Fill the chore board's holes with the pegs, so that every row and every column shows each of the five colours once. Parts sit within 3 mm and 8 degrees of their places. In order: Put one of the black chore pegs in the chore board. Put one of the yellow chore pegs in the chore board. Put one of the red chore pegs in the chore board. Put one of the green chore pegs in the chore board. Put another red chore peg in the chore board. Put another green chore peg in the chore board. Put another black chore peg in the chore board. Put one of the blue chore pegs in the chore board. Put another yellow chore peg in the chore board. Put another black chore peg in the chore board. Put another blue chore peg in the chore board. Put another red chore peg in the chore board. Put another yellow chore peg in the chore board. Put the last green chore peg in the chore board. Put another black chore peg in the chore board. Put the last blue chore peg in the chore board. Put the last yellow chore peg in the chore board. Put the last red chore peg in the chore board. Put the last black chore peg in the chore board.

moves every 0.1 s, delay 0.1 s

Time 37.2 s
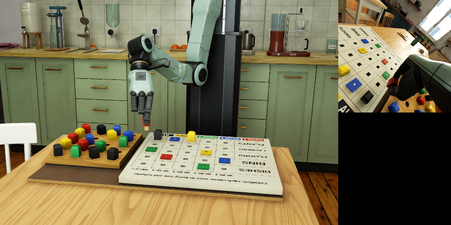C515 R484583564500600498505498400009t519536648i521575650m508554576r486551568e528559657

R553500506500506500500
R553501506500507499500
R553501506500507499500
R552501506500506499500
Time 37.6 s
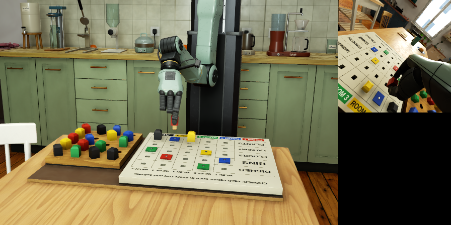C515 R508583567499600498494498400009t519536648i521575650m508554575r486551568e540562669

R550502506499506499500
R543512505499505499500
R534522504500504499500
R520523502
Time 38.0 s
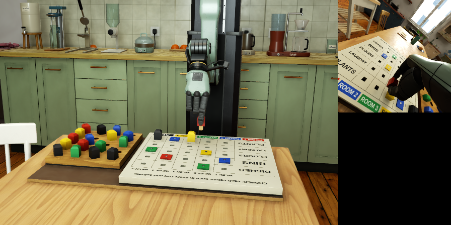C515 R529585569499600497485497401009t519536648i521575650m508554575r486551568e544562679

R506518500
R500511500
R499505501
hold
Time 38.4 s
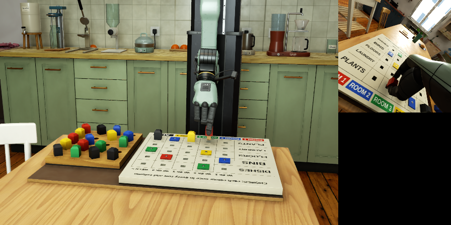C515 R535593570500600498483498402009t519536648i521575650m508554575r486551568e545562683

R500501500
hold
hold
hold
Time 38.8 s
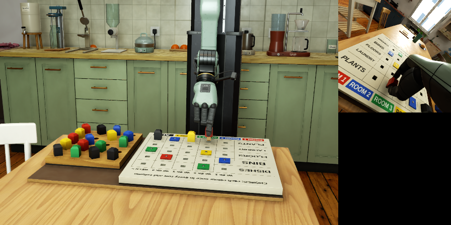C515 R535594570500600498483498402009t519536648i521575650m508554575r486551568e545562684

R500500500500501501500
R500501499501502501500
R499502499
R499503499
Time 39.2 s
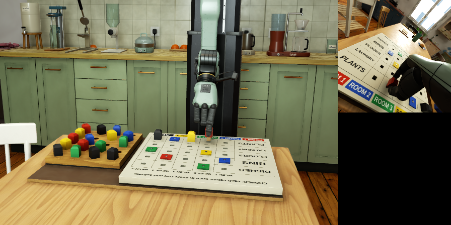C515 R534594570499600498481498402009t519536648i521575650m508554575r486551568e545562683

R500504500
R500505500
R500505500
R500504500
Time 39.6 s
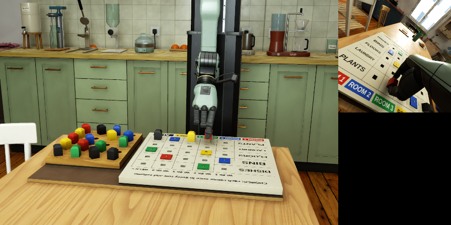C515 R534596570499600499481498402009t519536648i521575650m508554575r486551568e545562683

R500504500
R500504500
R500504500
R500505500
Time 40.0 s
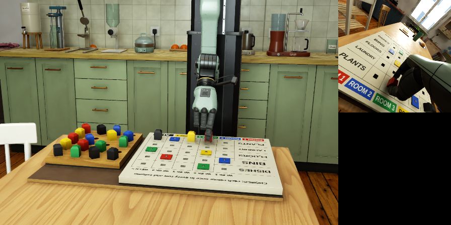C515 R534598570499600499481498402009t519536648i521575650m508554575r486551568e545562684

R500504500
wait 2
Rt502508498i501492498
Rt500501500i500499500
Rt500499500i500501500
hold
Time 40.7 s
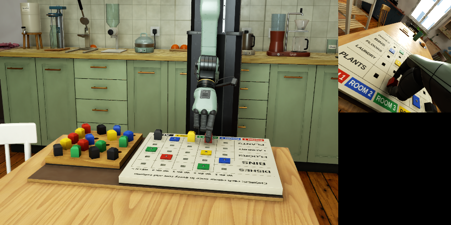C515 R534599570499600498481498402011t519535648i521577650m508554575r486551568e545562684

Rt500499500i500501500
Rt500499500
Rt500496500i499504500
hold
Rt500498500m500500502r500499502
Rm500499507r500499506
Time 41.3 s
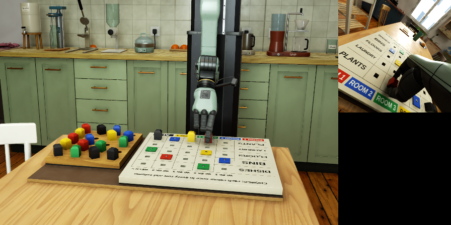C515 R534599570499600499481498402018t519531648i520581650m508554575r486551568e545562684

R500498500t501500500i500501500r500497508
R500494500m500499509r500498508
R500487500t500499500m500501505r500499506
R500480500m500500503
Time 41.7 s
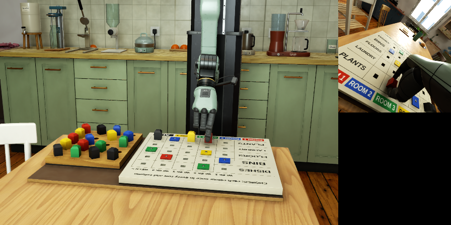C515 R534597570499600498481498402018t520531648i520582650m508553585r487548577e545562684

R491477498m500500503
R472481495501499500500r500500501
R456488493
R449495491500499500500m499500502
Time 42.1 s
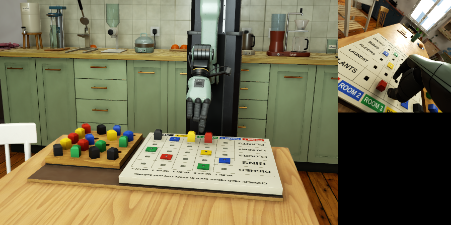C515 R526588568499600499482499402018t519530648i520582650m508553588r487548579e544562679

R447499491500498500500
R448500491500498500500
R448500491
R448500491500499501500
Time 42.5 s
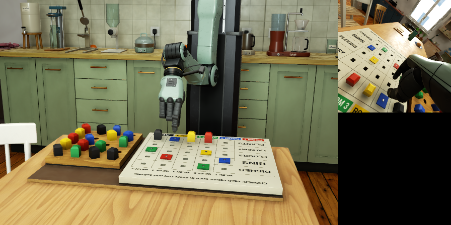C515 R503588564500600499485499401018t519530648i520582650m508553589r487548580e540562669

R448500491500498501500
R448500492
R449500492500499501500
R450501491
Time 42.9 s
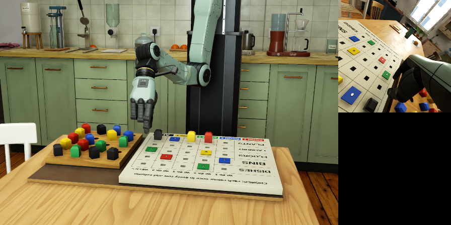C515 R480588561500600499487499401018t519530648i520582650m507553590r487548580e530559658

R457502493500499501500
R470504495
R484505497
R495503499499500500500
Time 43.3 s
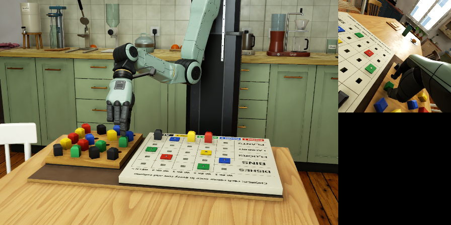C515 R463590558500600499488499401018t519530648i520582650m507553590r487548580e519555650

R500501500
hold
R500501500
hold
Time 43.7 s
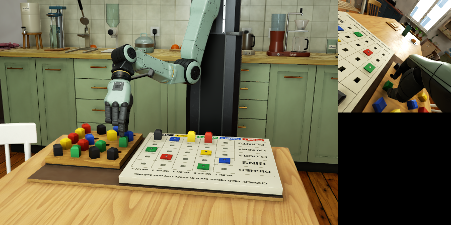C515 R462590558500600498489498401018t519530648i520582650m507553590r487548580e518555650

hold
hold
R500508500
R500516500
R500520500
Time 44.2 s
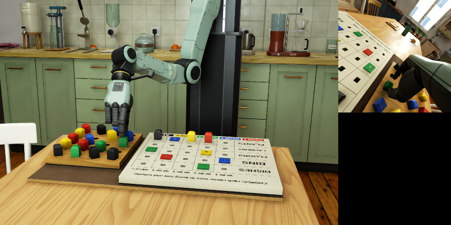C515 R462592558500600498488498401018t519530648i520582650m507553590r487548580e518555650

R500518500
R500511500
hold
hold
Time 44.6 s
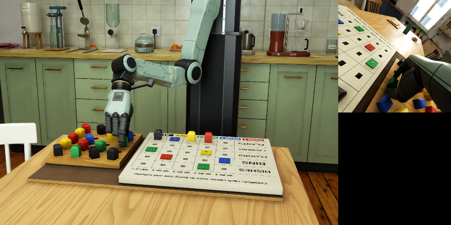C515 R462599558500600498488498401018t519530648i520582650m507553590r487548580e519556651

Rt500501500i500498500
Rt500504500i500494500
hold
Rt500504501i500494500
Rt500503500i501494500
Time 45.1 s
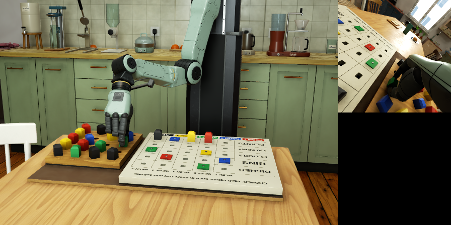C515 R462599558500600498488498401012t519534648i520577650m507553590r487548580e519556651

Rt500499500i500498500
Rt501505498i501494498m500500499r500500499
Rt501512497i502489496m501500496r500500496
R500499500t501516496i502486495
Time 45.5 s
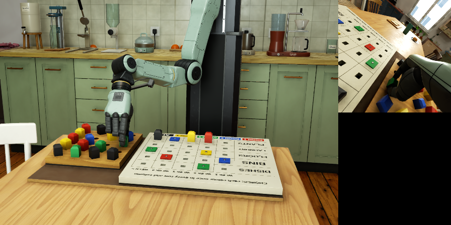C515 R462599558500600498488498401011t519534648i521574650m508553589r487548579e519556651

R500495500m500500496r500500496
R500489500t502515496i502486496m500500496r500500497
R500480500m500500496r500500497
R503473500m500500496r500501497
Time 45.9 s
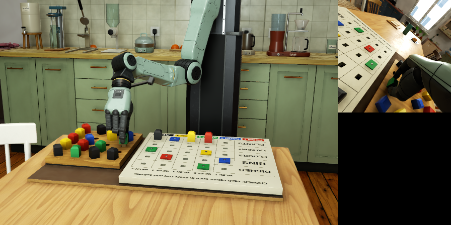C515 R462595558500600498488498401010t519535648i521574650m508553584r487549574e519556651

R516470501
R532472503m500500496r500501497
R545483505500501500500
R552494506m500500497r500501497
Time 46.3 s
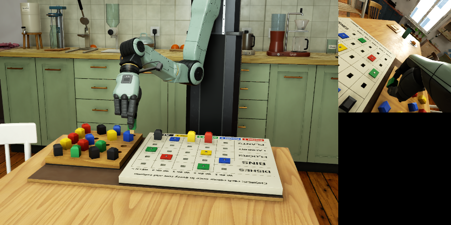C515 R472583559500600498488498401010t519535648i521574650m508553579r487550570e522556651

R554500507501501500500m500501497
R553501506
R553501506500501499500r500501499
R553500506
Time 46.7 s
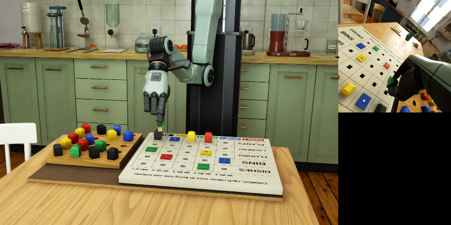C515 R496583561499600498486498401010t519535648i521574650m508554576r486551568e534560660

R553500506500501499500
R553500506500501499500
R553500506500501499500
R553501506500501499500
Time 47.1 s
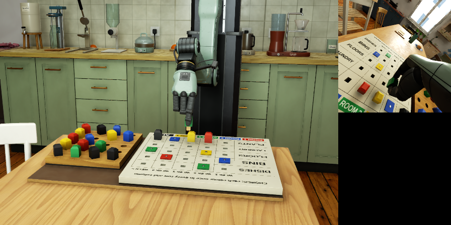C515 R519583564499600498484498401010t519535648i521574650m508554576r486551568e542562669

R552501507500501499500
R551503507
R544513505500501499500
R534523503
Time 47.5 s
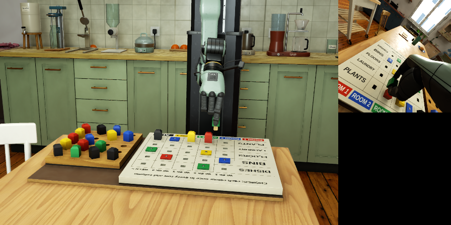C515 R542584567499600498482498402010t519535648i521574650m508554575r486551568e544562676

R518523502
R505518501
R500510500
R500504500
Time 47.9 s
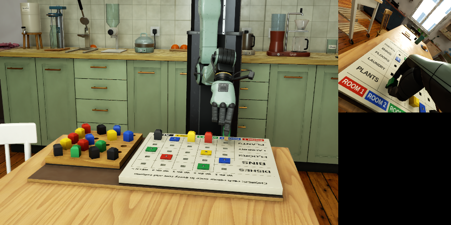C515 R549593567500600498482498402010t519535648i521574650m508554575r486551568e543562681

hold
R500501500
hold
hold
hold
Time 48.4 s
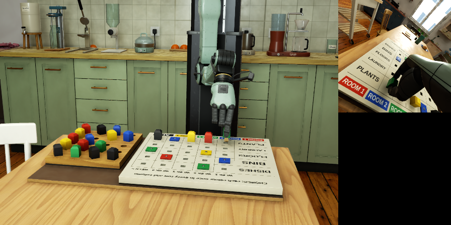C515 R549594567500600498482498402010t519535648i521574650m508554575r486551568e543562681

R499500499
R498500499500501501500
R499501499500502501500
R500503499
R500504499
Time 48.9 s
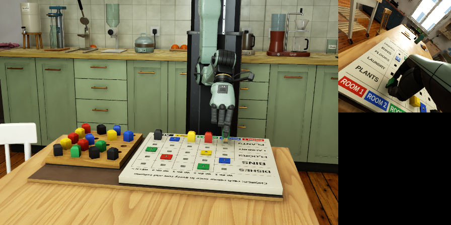C515 R549594567499600498480498402010t519535648i521574650m508554575r486551568e543562681

R500504500
R500504500
R500505500
R500505500
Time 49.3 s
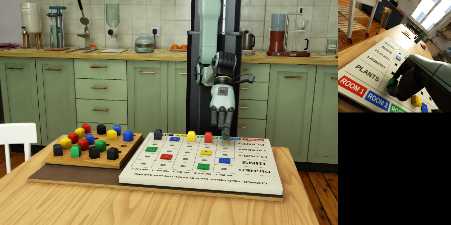C515 R549596567499600498480498402010t519535648i521574650m508554575r486551568e543562681

R500505500
R500505500t503515496
R500505500
R500503501
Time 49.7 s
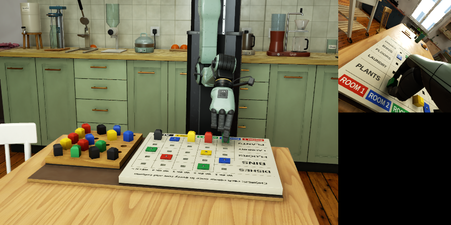C515 R549598567499600498480498402010t520535648i521574650m508554575r486551568e543562682

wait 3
R500500500t501508498i501493498
Rt499500500i500499500
Rt500499500i500501500
hold
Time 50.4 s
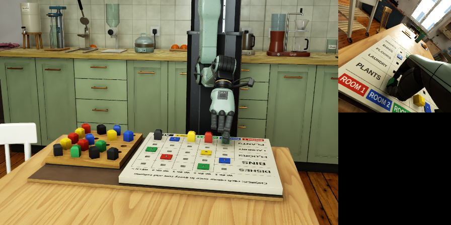C515 R549599567499600498480498402012t520534648i521575650m508554575r486551568e543562682

Rt500499500i500501500
hold
Rt500495500i499505500m500500501r500500501
Ri499506500m500500502r500498505
Rt500497500m500498508r500499506
Rt500501500m500499505r500499506
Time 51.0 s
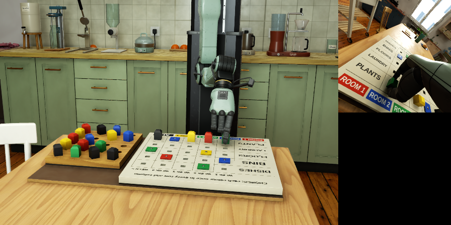C515 R549599567499600498480498402019t520529648i520580650m508554576r487551569e543562682

R500498500m500499508r500499506
R500494500m500500506r500499505
R500487500m499500506r500499504
R500479500
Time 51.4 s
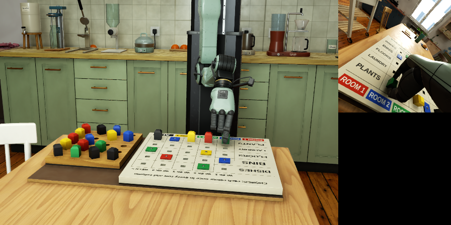C515 R549598567499600498480498402018t520530648i520582650m508552586r487549577e543562682

R489477498m500500502
R470481494500502500500
R455489492m500500501
R449496492500502500500
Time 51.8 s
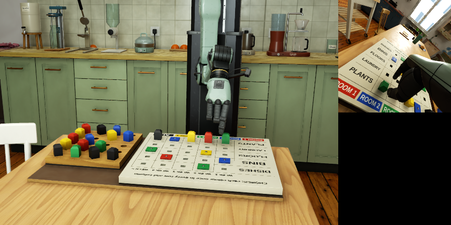C515 R543589566499600498479498402018t520530649i520583650m508552589r487548579e544562678

R447499491500503500500
R448500491500503500500
R449500492500503501500
R448500492500503501500
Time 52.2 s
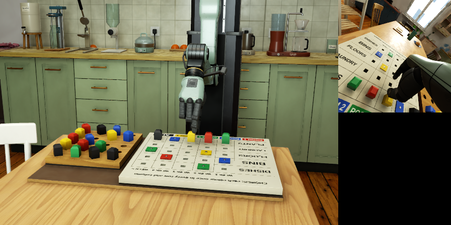C515 R520588562501600498476498403018t520530648i520582650m508552589r487548579e543562672

R448500491500503501500
R449499491500503501500
R449499492500503501500
R448500492500503501500
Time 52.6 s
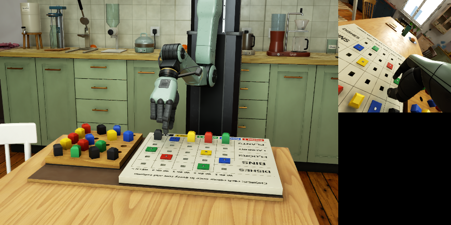C515 R497588559500600498472499404018t520530648i520582650m508552589r487548579e537561662

R448500491500503501500
R448499491
R448499492500502501500
R449500492500503501500
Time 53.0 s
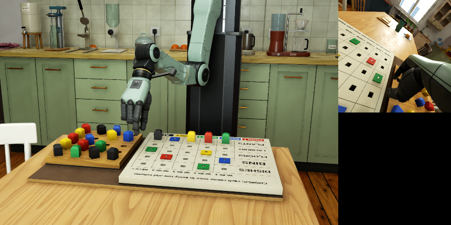C515 R473588555500600499468499405018t520530648i520582650m508552589r487548579e526558652

R449500492500503501500
R448500491499503500500
R449500491499503500500
R450501492500503501500
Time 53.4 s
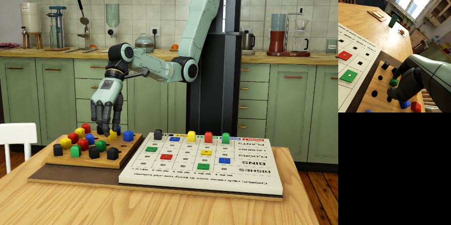C515 R450588551500600499465499406018t520530648i520582650m508552589r487548579e513552643

R459503493
R473506495499502501500
R486506498
R496503499
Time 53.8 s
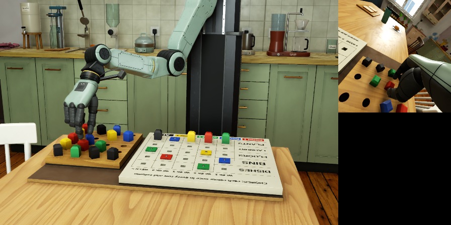C515 R432590549501600499461499408018t520530648i520582650m508552589r487548579e501544637

R500501500500500501500
hold
R501500499
hold
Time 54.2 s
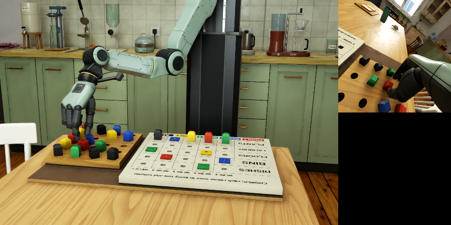C515 R431590549500600498461498408018t520530648i520582650m508552589r487548579e501544637

hold
R500508500
R500516500
R501519500
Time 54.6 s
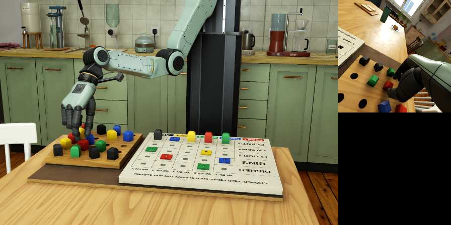C515 R431592548499600498461498408018t520530648i520582650m508552589r487548579e501544637

R500518500
R500511500
hold
hold
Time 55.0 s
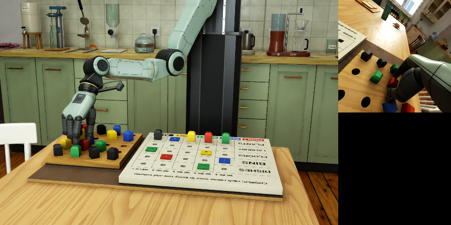C515 R431599548500600498461498408018t520530648i520582650m508552589r487548579e501544637

Rt499501500i500497499
Rt500504500i501493500
Rt500504500i501494500
Rt500504500i500495500
Rt500504500i500494500
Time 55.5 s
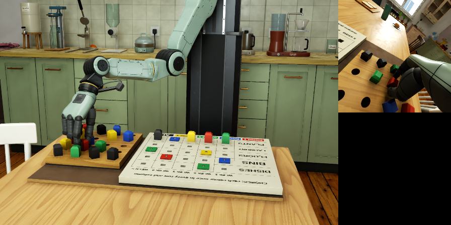C515 R431599548499600498461498408012t520533648i521577650m508552589r487548579e502544637

Rt500501499i500497499
Rt500507498i501492497m500500498r500500498
Rt501513497i502487496m500500496r500500496
Rt501515496i502487496
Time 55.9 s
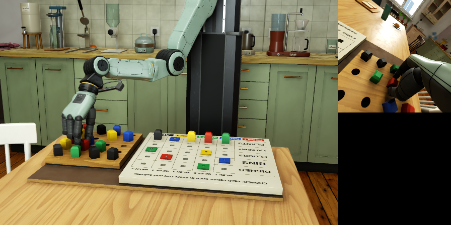C515 R431599548499600498461498408011t519534648i521574650m508552589r487548579e502544637

R501495500t502515496i502487496m500500496r500500496
R501489500t502515496i502486496m500500496r500500497
R500480500m500500496r500500497
R502473501m500500496r500501497
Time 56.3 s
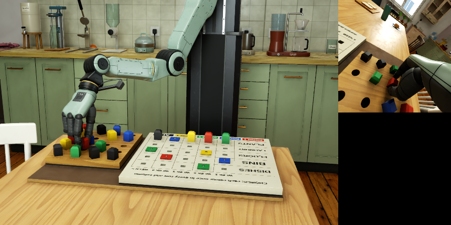C515 R431596548499600498461498408009t519535648i521574650m508553584r487549574e502544637

R514470504500498500500
R529473507500497500500m500500496r500501497
R541483510501496500500
R547494512501495499500m500501497r500501497
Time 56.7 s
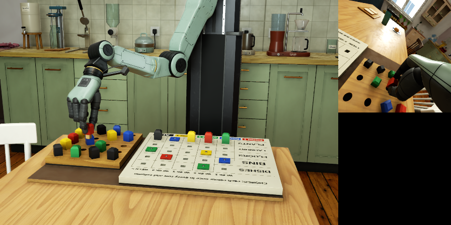C515 R437584550499600498463497407009t519535648i521574650m508553579r487550570e505547639

R549500512500494499500
R549501512500494499500
R549501512501495499500
R549501513501495499500
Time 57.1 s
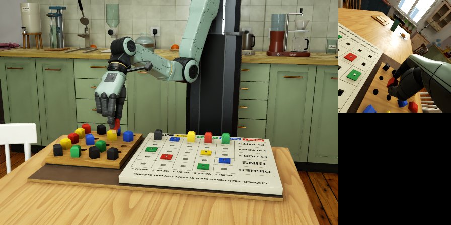C515 R458583555499600498471498404010t519535648i521574650m508554576r487551568e518554647

R550501513500494499500
R549504512500494499500
R541514510500495499500
R531523508
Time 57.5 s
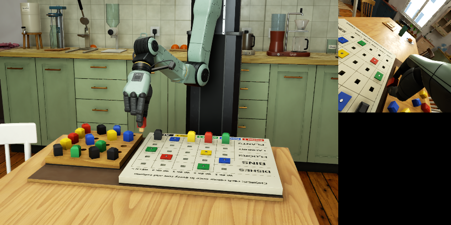C515 R480583560499600498478498402010t519535648i521574650m508554576r487551568e529559657

R516523504501498499500
R505518501
R500511500
hold
